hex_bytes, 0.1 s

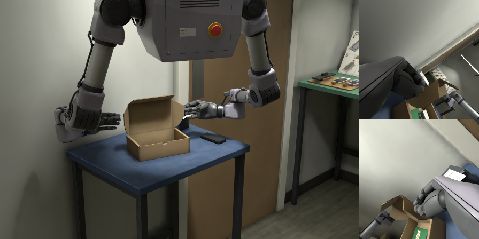R 25 652 2022, -83 -1 -56, -56 3 83, 0, tips 14 41 124, 21 51 125, 5 50 125, -11 51 122, -29 52 110. L -247 652 1913, 98 -1 18, 18 -4 -98, 0, tips 14 -42 123, 21 -52 126, 5 -50 125, -11 -51 122, -29 -52 109. Base. Camera 796, 0 33 95, 100 0 0

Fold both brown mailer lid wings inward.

80284A8388397FE801FFF8067DF8098048258038008297FF7FD8258007F58258008007FB820839802800FFF7FB8338008007D68068007DA8067FC7DA8007FC7DA807800800800
